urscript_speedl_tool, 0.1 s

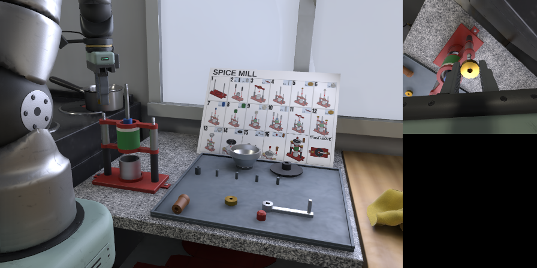R -251 191 893, 0 100 0, -46 0 89, 28. Camera 414, 0 30 95, 100 -1 0

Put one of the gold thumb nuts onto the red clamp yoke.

speedl(in_tool([0.008, -0.001, 0.012, 0.00, 0.00, 0.00]), a=5)
rq_move(255)
